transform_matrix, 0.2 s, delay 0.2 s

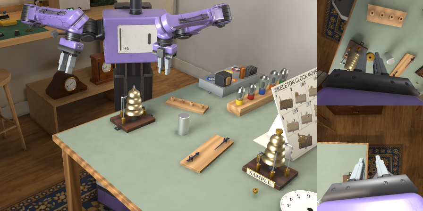R 495 -337 258, 29 -29 -91, -72 -70 0, 34. L 469 83 226, -1 1 -100, 60 80 0, 23. Base. Camera 2053 -203 917, -87 15 -47, 15 99 3
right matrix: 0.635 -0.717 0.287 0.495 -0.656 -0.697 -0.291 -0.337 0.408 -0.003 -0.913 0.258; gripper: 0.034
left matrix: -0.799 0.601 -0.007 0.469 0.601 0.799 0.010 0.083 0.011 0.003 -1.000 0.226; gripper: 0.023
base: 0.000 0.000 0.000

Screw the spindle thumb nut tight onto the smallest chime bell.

right matrix: 0.636 -0.717 0.287 0.495 -0.656 -0.697 -0.290 -0.338 0.407 -0.004 -0.913 0.259
left matrix: -0.721 0.693 0.003 0.515 0.693 0.721 0.005 -0.028 0.001 0.005 -1.000 0.220; gripper: 0.000
